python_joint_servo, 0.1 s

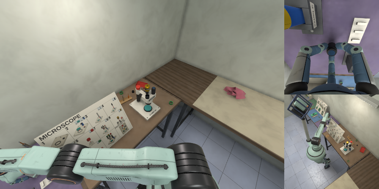R joints -43 81 15 -5 78 -110, 509 495 842, 0 1 -100, -89 45 0, 24, tips 0 -20 146, 18 10 146, -18 10 146. Torso joints 290. Base. Camera 29 153 1543, 50 -49 -72, -70 -71 0
arm.servo_j([-0.748, 1.417, 0.261, -0.079, 1.366, -1.915])
arm.gripper.move(0.024)
arm.move_thumb(0.000, -0.020, 0.146)
arm.move_index(0.018, 0.010, 0.146)
arm.move_middle(-0.018, 0.010, 0.146)
torso.move(0.290)
base.move(0.000, 0.000, 0.000)

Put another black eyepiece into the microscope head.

arm.servo_j([-0.749, 1.387, 0.295, -0.079, 1.363, -1.913])
arm.gripper.move(0.009)
arm.move_thumb(0.000, -0.009, 0.142)
arm.move_index(0.005, 0.003, 0.139)
arm.move_middle(-0.004, 0.002, 0.139)
